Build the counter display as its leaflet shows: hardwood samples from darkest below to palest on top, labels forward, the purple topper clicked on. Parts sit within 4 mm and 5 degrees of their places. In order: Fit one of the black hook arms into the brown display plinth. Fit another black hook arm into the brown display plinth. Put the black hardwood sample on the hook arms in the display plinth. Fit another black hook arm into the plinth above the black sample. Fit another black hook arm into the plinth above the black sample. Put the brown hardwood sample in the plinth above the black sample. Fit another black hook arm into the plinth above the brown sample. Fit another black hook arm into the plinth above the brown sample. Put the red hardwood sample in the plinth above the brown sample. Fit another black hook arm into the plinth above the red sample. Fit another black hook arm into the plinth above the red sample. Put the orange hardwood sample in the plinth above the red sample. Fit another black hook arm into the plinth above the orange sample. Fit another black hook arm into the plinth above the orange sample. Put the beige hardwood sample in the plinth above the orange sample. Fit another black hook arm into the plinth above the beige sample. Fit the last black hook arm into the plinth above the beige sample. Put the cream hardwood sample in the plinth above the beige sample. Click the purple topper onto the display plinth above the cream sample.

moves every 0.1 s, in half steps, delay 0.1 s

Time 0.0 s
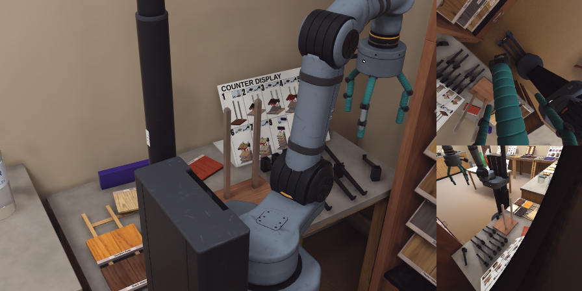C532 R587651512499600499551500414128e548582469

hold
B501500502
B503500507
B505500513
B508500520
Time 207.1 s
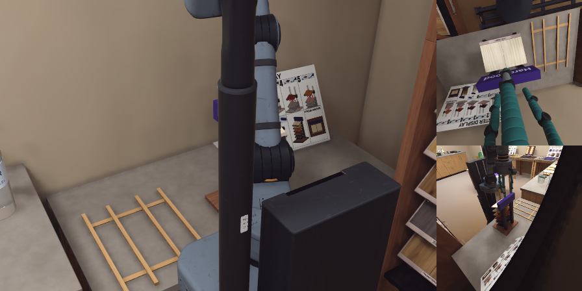C532 R517656582502600499452500412068e521602528

R544470420
R547472417
R546474421
R535480436
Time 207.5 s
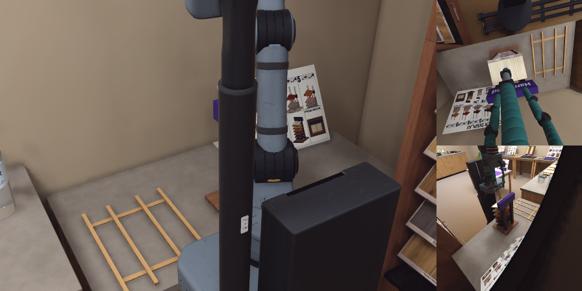C532 R526649566502600499452500412068e527594512

R526486454
R514494475
hold
hold
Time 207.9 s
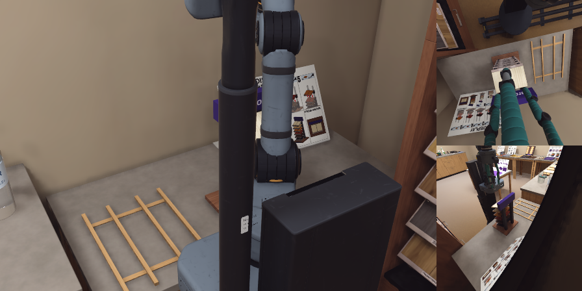C532 R531647557502600499452500413068e530591502

hold
hold
hold
hold
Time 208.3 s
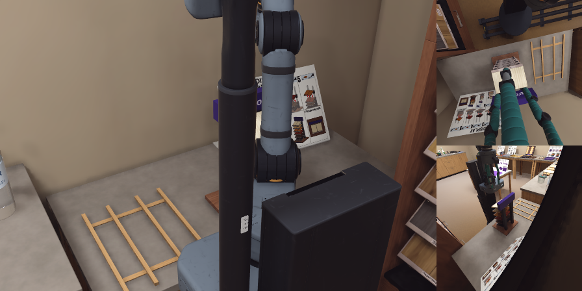C532 R531647558502600498452499413068e530592503

hold
hold
hold
hold
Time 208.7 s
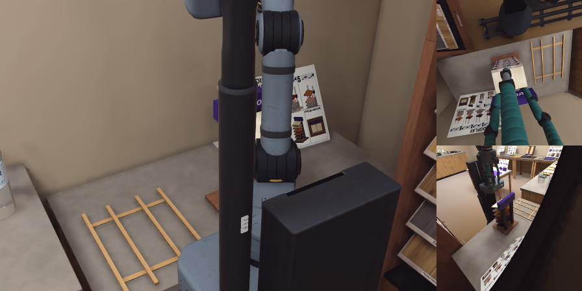C532 R531647558502600498452499413068e530592503

hold
hold
hold
hold
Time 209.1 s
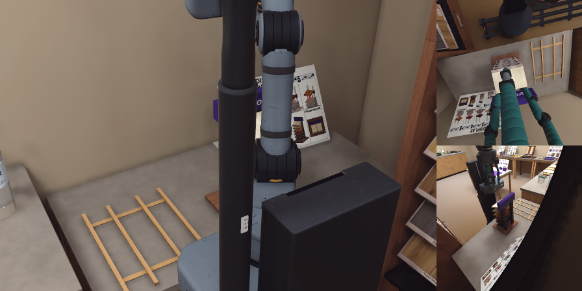C532 R531647558502600498452499413068e530592503

done
